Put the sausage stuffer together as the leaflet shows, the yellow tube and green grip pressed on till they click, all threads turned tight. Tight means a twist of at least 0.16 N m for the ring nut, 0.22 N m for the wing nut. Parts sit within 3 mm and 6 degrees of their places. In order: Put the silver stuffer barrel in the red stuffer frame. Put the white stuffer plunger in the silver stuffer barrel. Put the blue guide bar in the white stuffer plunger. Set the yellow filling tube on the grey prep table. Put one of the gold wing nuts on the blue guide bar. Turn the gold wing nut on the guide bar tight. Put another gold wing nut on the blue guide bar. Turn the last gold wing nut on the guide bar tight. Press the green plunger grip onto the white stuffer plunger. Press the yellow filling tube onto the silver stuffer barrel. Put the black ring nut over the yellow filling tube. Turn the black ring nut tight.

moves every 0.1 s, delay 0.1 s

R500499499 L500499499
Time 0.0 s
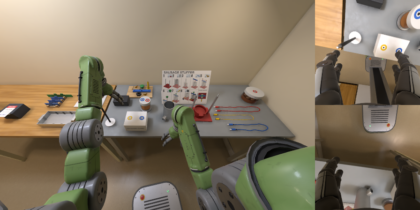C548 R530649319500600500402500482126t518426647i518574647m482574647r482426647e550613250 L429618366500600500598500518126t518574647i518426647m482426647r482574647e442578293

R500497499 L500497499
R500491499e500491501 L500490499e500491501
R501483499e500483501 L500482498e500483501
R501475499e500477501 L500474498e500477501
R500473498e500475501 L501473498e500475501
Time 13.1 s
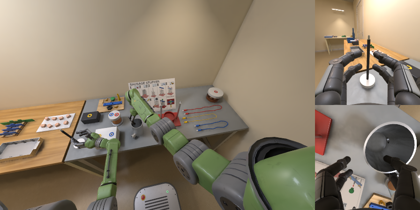C548 R465672373500600500420500439083t518450647i518548647m482549647r482451647e510604310 L374657328402500522522500598026t518521646i518479647m482479647r482521647e451638241

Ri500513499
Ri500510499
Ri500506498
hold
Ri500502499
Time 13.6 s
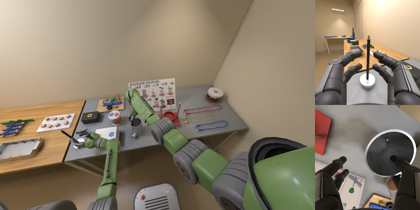C548 R465672373500600500420500439104t518442647i518562646m482557647r482443647e510604310 L374657328402500522522500598026t518521646i518479647m482479647r482521647e451638241

Ri500501499
Ri500499500
hold
Ri500498500
hold
R501498499i500498500
R501492499i500498501
R501484499
R502476498
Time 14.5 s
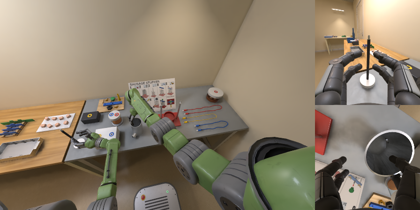C548 R465671373500600500420500439101t518442647i518559646m482557647r482443647e510604310 L374657328402500522522500598026t518521646i518479647m482479647r482521647e451638241

R502470498t500502500i500496500m500497500r500503500
R501468499t500505500i500492501m500492501r500508501
R501470500t500521500i500470499m500470499r500530499
R501476500t500502500i500495500m500496500r500504500
R501483499t500495499i500507499m500508499r500492499
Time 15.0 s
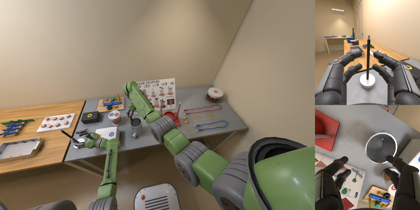C548 R465656374500600500420500440081t518450647i518547647m482547647r482453647e510600310 L374657328402500522522500598026t518521646i518479647m482479647r482521647e451638241

R501491499
hold
Rt500499500
hold
hold
R500505491
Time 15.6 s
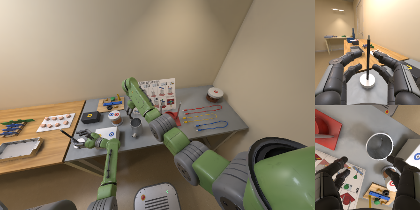C548 R465652374500600500420500440093t518445646i518554646m482554646r482446646e509598311 L374657328402500522522500598026t518521646i518479647m482479647r482521647e451638241

R499511482501499500500
R497517476
R497519474500499500500
R498520477
R499520484500499501500e503512490
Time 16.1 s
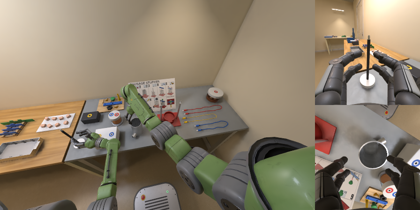C548 R464659365500600500421501439093t518445646i518554646m482554646r482446646e511605304 L374657328402500522522500598026t518521646i518479647m482479647r482521647e451638241

R499520492e502508495
R500520497
R501519499
R501515499t500505500i500497500m500497500r500503500
R501509499t500511500i500491500m500491500r500509500
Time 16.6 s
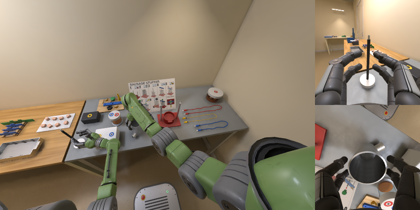C548 R463670361500600500422500438093t518445646i518554646m482554646r482446646e512611300 L374657328402500522522500598026t518521646i518479647m482479647r482521647e451638241

Rt500513500i500487500m500487500r500513500
R502499499i500494500m500494500r500506500
Rt500493500i500495500m500495500r500505500
Rt500506500i500481498m500481498r500519498
Rt500521497i500462492m500462492r500538492
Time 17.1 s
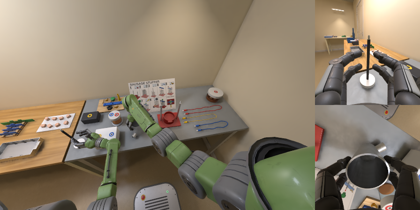C548 R463672361500600500422500438076t518454647i518546646m482546646r482454646e512612300 L374657328402500522522500598026t518521646i518479647m482479647r482521647e451638241

Rt500535493i500449483m500449483r500553483
Rr500553482
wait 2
R501489499
R502479499
R507471499500499500500
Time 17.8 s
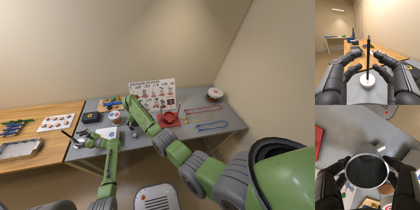C548 R463672361500600500422500438070t519456647i518542646m482542646r482455646e512611300 L374657328402500522522500598026t518521646i518479647m482479647r482521647e451638241

R515468497500498500500
R529467495500496500500
R542469494500494500500
R555473493499492500500
R562475494499491500500
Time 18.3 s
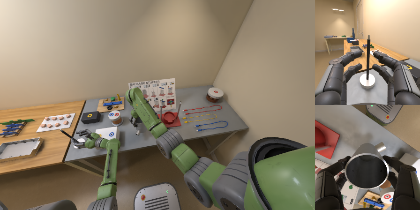C548 R474657359499600501425500433070t519456647i518542646m482542646r482455646e519610297 L374657328402500522522500598026t518521646i518479647m482479647r482521647e452638241

R567479498500489499500
R568483503500487499500e531488489 Le500501502
R567490511499485499500e527487497 Le500502501
R565497519499484499500e523490505 Le500502501
R558503526500484499500e518494515
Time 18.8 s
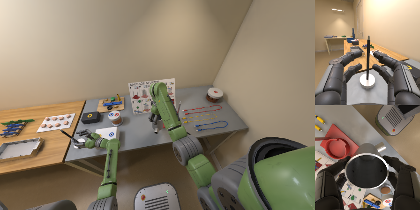C548 R507648360499600500442500419070t519456647i518542646m482542646r482455646e535607290 L374658328402500522522500598026t518521646i518479647m482479647r482521647e451639241

R549506531500485499500e514494521
R535505532500488499500e509493524
R522503531501492499500e505491525
R509501530
R500499529501499500500
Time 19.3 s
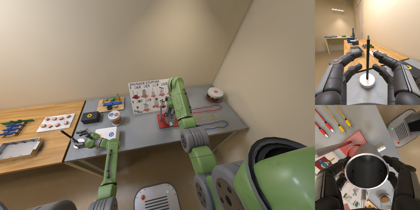C548 R530651375499600499462499407070t519456647i518542646m482542646r482455646e542603300 L374657328402500522522500598026t518521646i518479647m482479647r482521647e451639240

R496498525
R496498519
R498498510
hold
hold
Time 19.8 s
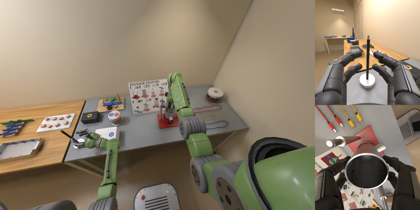C548 R530652387499600499463499407070t519456647i518542646m482542646r482455646e541599311 L374657328402500522522500598026t518521646i518479647m482479647r482521647e451639240

hold
hold
hold
R498497499
hold
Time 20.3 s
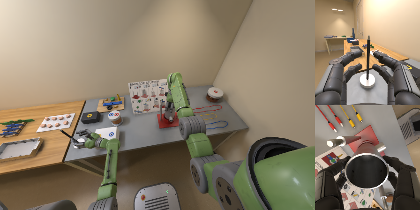C548 R529652387499600500463500407070t519456647i518542646m482542646r482455646e541599311 L374657328402500522522500598026t518521646i518479647m482479647r482521647e451639240

hold
hold
R500498498
R499498498500499500500
R499500498
R500501498
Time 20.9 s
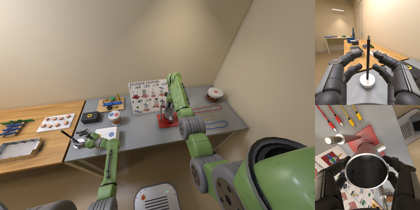C548 R529652387499600500464500407070t519456647i518542646m482542646r482455646e540599311 L374657328402500522522500598026t518521646i518479647m482479647r482521647e451639240

R500503498
R500503498
R500503498
R500502499
R500503499
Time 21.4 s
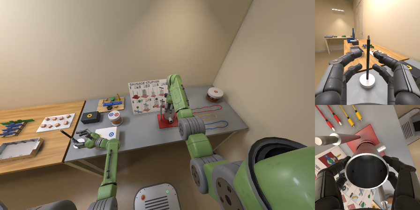C548 R529655387500600500464500407070t519456647i518542646m482542646r482455646e540601311 L374657328402500522522500598026t518521646i518479647m482479647r482521647e451639240

R500503498i501451483m501451483r501552482
R500504498i501451483m501451483r501552482
R500503499t499532493i501451483m501452483r501552482
R500502499i501451483m501452483r501553482
R500502498i501451483m501452483r501553482
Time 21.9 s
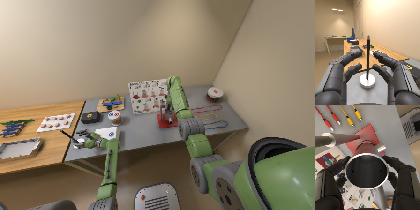C548 R529658387500600500464500407070t519456647i518542646m482542646r482455646e540602311 L374657328402500522522500598026t518521646i518479647m482479647r482521647e451639240

R500502498i501451483m501452483r501552482
R500502498i501451483m501452483r501552482
Ri501451483m501452483r501552482
Ri501451483m501451483r501552482
Ri501451483m501452483r501552482
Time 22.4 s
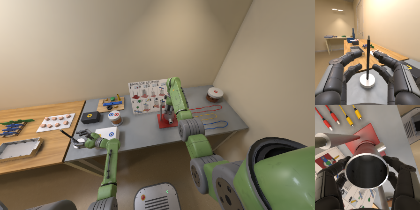C548 R529660387500600500464500407070t519456646i518542646m482542646r482455646e540603311 L374657328402500522522500598026t518521646i518479647m482479647r482521647e451639241

Ri501451483m501452483r501552482
Ri502451483m502452483r502552482
Ri502451483m502452483r502552482 L497499499500501500500
Ri502451483m502452483r502552482 L492499500500502500500
Ri502451483m502452483r502552482 L485500501500504500500
Ri502451483m502452483r502552482 L479500503500506500500
Ri502451483m502452483r502552482 L476500503500507500500
Ri502451483m502452483r502552482 L475499503500506500500
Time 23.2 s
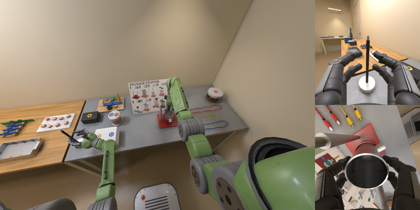C548 R529660387500600500464500407070t519456646i518542646m482542646r482455646e540603311 L368657329404500527527500596026t518521646i518479647m482479647r482521647e451639240

Ri502451483m502452483r502552482 L477499504500504500500
Ri502451483m502452483r502552482 L480499505
Ri502451483m502452483r502552482 L483499505500501500500
Ri502451483m502452483r502552482 L485499504
Ri502451483m502452483r502552482 L489500502t500496500i500505500m500505500r500495500
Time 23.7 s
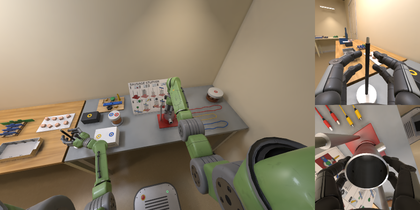C548 R529660387500600500464500407070t519456646i518542646m482542646r482455646e540603311 L356657332406500533533500594026t518521646i518479647m482479647r482521647e448639244

Ri502451483m502452483r502552482
Ri502451483m502452483r502552482 Lt500496500i500505500m500505500r500495500
Ri502451483m502452483r502552482 L501499499t500496500i500505500m500505500r500495500
Ri502451483m502452483r502552482 Lt500496500i500505500m500505500r500495500
Ri502451483m502452483r502552482 Lt500496500i500505500m500505500r500495500
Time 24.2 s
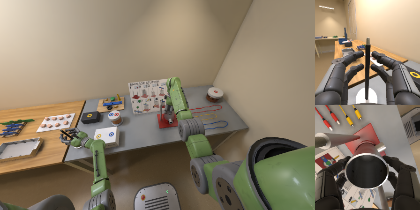C548 R529660387500600500464500407070t519456646i518542646m482542646r482455646e540603311 L354657333406500533533500594015t518516646i518485647m482485647r482515647e447639245

Ri502451483m502452483r502552482 Lt500496500i500506500m500506500r500494500
Ri502451483m502452483r502552482 Lt500496500i500501499m500501499r500499499
Ri502451483m502452483r502552482 Lt500498499i500505498m500505498r500495498
Ri502451483m502452483r502552482 Lt500495497i500511495m500510495r500489495
Ri502451483m502452483r502552482 Lt500492495i500516493m500516493r500485493
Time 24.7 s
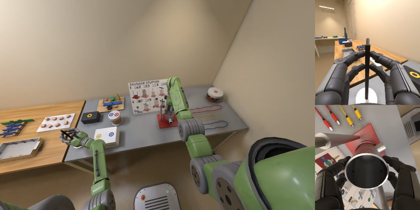C548 R529660387500600500464500407070t519456646i518542646m482542646r482455646e540603311 L354657333406500533533500594009t518512647i518487647m482488647r482512647e447639245

Ri502451483m502452483r502552482 Li500515494m500515494
Ri502451483m502452483r502552482 Lt500492497i500514494m500514494r500486494
Ri502451483m502452483r502552482
Ri502451483m502452483r502552482
Ri502451483m502452483r502552482
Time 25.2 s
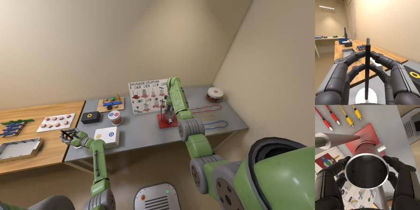C548 R529660387500600500464500407070t519456646i518542646m482542646r482455646e540603311 L354657333406500533533500594007t518512646i518489646m482489646r482512646e447639245

Ri502451483m502452483r502552482
R500500499t499516498i501473495m501474495r501529495 L500494499
R500498499t500501500i500500501m500500501r500500501 L500485499
R500497498t500499500i500501500m500501500r500499500 L501474501501501500500
Rt500499500i500501500m500501500r500499500 L504467504501502500500
Rt500499500i500501500m500501500r500499500 L509461508500503500500
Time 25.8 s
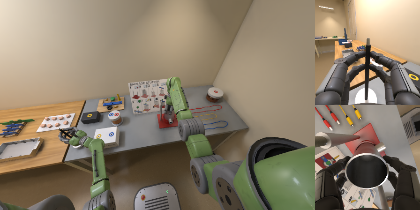C548 R529659387500600500464500407074t519454647i518544647m482544647r482453647e541603311 L354652333406500534534500594007t518512646i518489646m482489646r482512646e448638244

Rt500498500i500502500m500502500r500498500 L513454513500504500500
Rt500493500i500510500m500509500r500492500 L517449517501505501500
Rt499492500i500509500 L520446521501507501500
R501495499t499496500i500506500r500496500 L522445524500508500500
R501486499t499500500r500501500 L524442526500509500500
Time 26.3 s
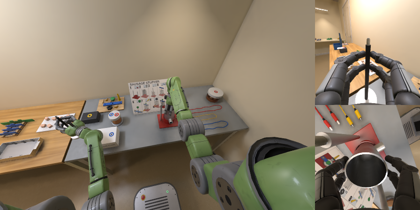C548 R529659387500600500464500407089t519446647i518552647m482551647r482447647e541603311 L361628342409500541541500591007t518512646i518489646m482489646r482512646e449634245

R502476499t500502500r500501500 L528442526500510501500
R503469499 L534445524500511501500
R511466500500501500500t500509500i500495500m500495500r500505500 L542451521501512500500
R523467502500502500500t500512500i500490500m500489500r500510500 L551457519501513500500
R538470504500504500500i500489500m500488500r500512500 L558467515500514500500
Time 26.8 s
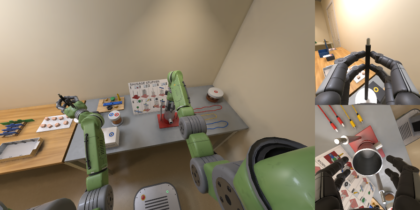C548 R531647387500600500463500407087t518449647i518552647m482552647r482448647e542597311 L378600356418500557557500582007t518512646i518489646m482489646r482512646e449626249

R552475505500506500500t500506500i500489500m500488500r500512500 L564476510500513501500
R561480503500509500500t500503500i500488500m500488500r500512500 L568487505500512501500
R565485500500512500500t500503500i500488500m500488500r500512500 L570495502500511500500
R566488497500515500500t500507500i500488500m500488500r500512500e516496503 L569501499501510500500e506496487
R566491494500517499500t500512500i500488500m500488500r500512500 L568506496501509500500
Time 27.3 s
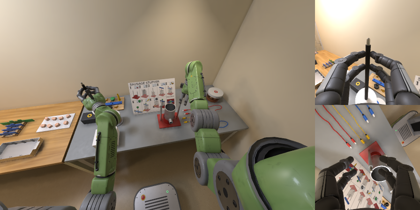C548 R557635389499600500451500413058t518460647i518535647m482534647r482466647e553589314 L412589361433500574574500567007t518512646i518489646m482489646r482512646e452624245

R566492493500518499500t500512500i500487500m500488500r500512500 L568510495500508500500
R565495492500518500500t500512500i500487500m500488500r500512500 L568512495500508500500
R566495493500518500500t500512500i500487500m500488500r500512500 L568511496501508500500
R566496494500516499500t500512500i500494500m500494500r500506500 L568511497501508500500
R564496495500514499500t500511500i500495500m500495500r500506500 L568511498500508501500
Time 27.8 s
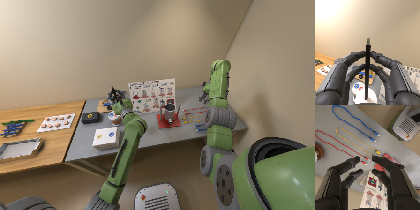C548 R593632387499600500426499433022t518478647i518516647m482516647r482483647e570588315 L449595360445500584584500555007t518512646i518489646m482489646r482512646e454624242

R560498496500512499500t500507497i500487495m500487495r500513495 L568511499500508500500
R553498497500509499500t500502500i500498500m500498500r500503500 L567510501500508500500
R544498499501507499500t500505498i500493497m500493497r500507497 L567509503500509500500
R533498500501504499500t500514494i500482491m500482491r500518491 L566509505500511500500
R523498499501502499500t500499500i500501500m500501500r500499500 L565508507501512500500
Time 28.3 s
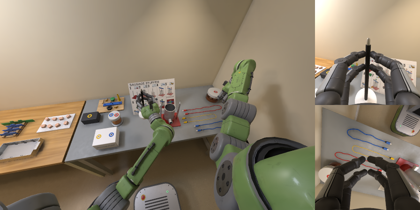C548 R623632385499600500414499450002t518489646i518507645m482508645r482492645e585581319 L486600360458500591591500542007t518512646i518489646m482489646r482512646e463625249

R514498499t500497502i500507502m500505502r500495502 L563507510501513500500
Rt500497502i500507503m500506502 L558505512500513500500
Rm500503501 L551505514500512500500
Ri500502501 L542505515500510500500
L532505517500508500500
